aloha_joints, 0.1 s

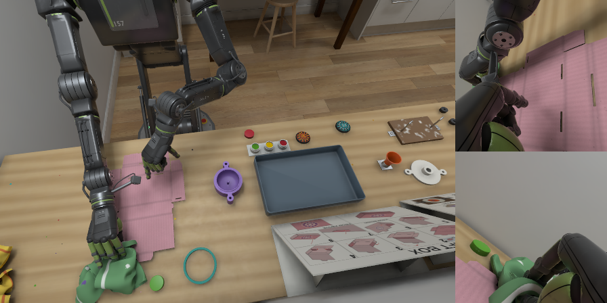R joints 59 -8 -9 11 1 8 2, 789 -80 36, 65 11 -76, 74 13 66, 1, tips 16 33 123, 21 49 125, 5 48 126, -12 47 122, -28 88 110. L joints 44 20 -47 95 40 -71 -11, 540 43 62, 19 11 -98, -57 82 -1, 71, tips 15 12 123, 15 -104 124, 6 -44 74, -10 -40 66, -21 -39 60. Torso joints 370. Base. Camera 920 207 749, -51 7 -86, 14 99 0
[0.766, 0.357, -0.819, 1.651, 0.692, -1.240, -0.184, 0.74, 0.015, 0.012, 0.123, 0.015, -0.104, 0.124, 0.006, -0.044, 0.074, -0.010, -0.040, 0.066, -0.021, -0.039, 0.060, 1.032, -0.132, -0.148, 0.195, 0.021, 0.132, 0.039, 0.01, 0.016, 0.033, 0.123, 0.021, 0.049, 0.125, 0.005, 0.048, 0.126, -0.012, 0.047, 0.122, -0.028, 0.088, 0.110, 0.370, 0.000, 0.000, 0.000]

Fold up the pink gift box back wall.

[0.761, 0.340, -0.846, 1.611, 0.685, -1.205, -0.229, 0.74, 0.015, 0.011, 0.124, 0.015, -0.106, 0.124, 0.006, -0.044, 0.074, -0.010, -0.040, 0.066, -0.021, -0.039, 0.060, 1.031, -0.132, -0.149, 0.195, 0.021, 0.132, 0.039, 0.00, 0.019, 0.066, 0.108, 0.019, 0.027, 0.114, 0.005, 0.037, 0.119, -0.012, 0.047, 0.122, -0.028, 0.089, 0.110, 0.370, 0.000, 0.000, 0.000]
